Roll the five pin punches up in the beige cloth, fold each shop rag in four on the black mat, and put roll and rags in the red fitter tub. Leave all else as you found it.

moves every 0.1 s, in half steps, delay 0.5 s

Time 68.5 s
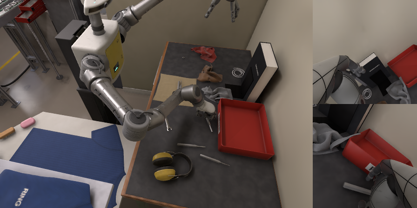C551 R571717400500600500598500481036t515523624i516604636m507547580r489543571e477653347 L575601462500600500402500522104t509510633i525388635m506387635r489387631e524593542

R506498499i500490491
R503496501t500501500i500490491
Ri501490494
Ri501490497
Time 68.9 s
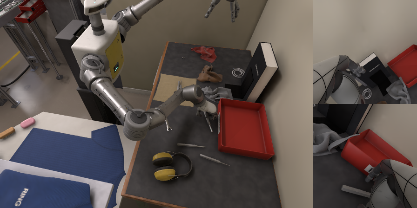C551 R572717400500600500598500481035t515521622i516597635m507547580r489544571e478653348 L575601462500600500402500522104t509510633i525388635m506387635r489387631e524593542

Rt500501500i501491499
Rt500503500i500495500
Rt499495501i500499500
Rt500501499i501495499m500500498r500500499
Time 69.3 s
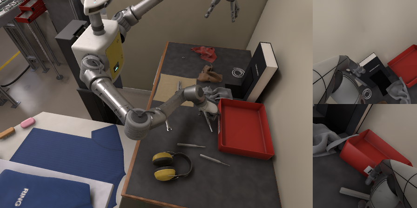C551 R574717399500600500598500481023t516525622i516583625m507547581r489543572e478653348 L575601462500600500402500522104t509510633i525388635m506387635r489387631e524593542

Rt500502500i500499500m500500499
R498498501500494500500t500503500i500499500e500494500
R500500500500488500500t500505499i500497499m500500499r500500499
R499500498500484500500t500501500i500501500m500500501r500500501
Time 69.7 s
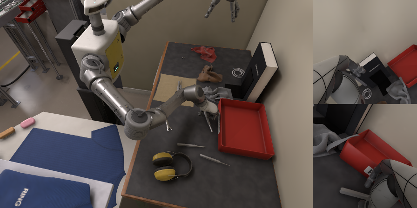C551 R573717399500600500598500481017t516527622i517574623m507547581r489543572e478653348 L575601462500600500402500522104t509510633i525388635m506387635r489387631e524593542

R501498497499482498500t500502500i500499500
R501500497499480498500i500502501r500500501
R501500497500478500500
R501500497500478500500
